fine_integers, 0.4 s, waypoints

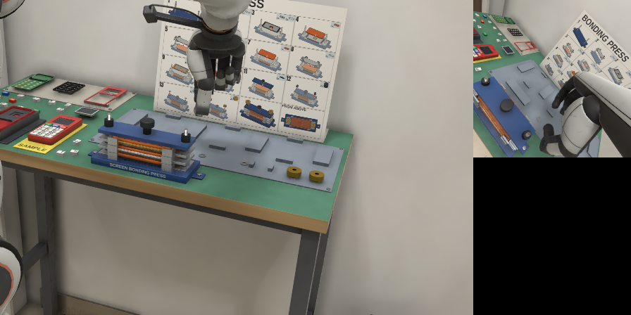R 610 -93 115, 0 -1 -100, 93 37 -1, 24, tips 23 32 158, 24 93 157, 9 62 106, -14 57 94, -30 55 85. Base. Camera -388 -464 523, 87 25 -43, 32 -94 9
61022,-9285,11494,17566,26008,-205,2433,2263,3175,15786,2413,9311,15702,865,6164,10564,-1444,5730,9418,-3026,5510,8451,0,0,0

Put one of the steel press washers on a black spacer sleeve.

63872,-9487,8483,14051,28053,-143,1262,2400,4298,15442,2514,8838,15647,861,6177,10523,-1453,5745,9406,-2976,5499,8460,-10,19,0
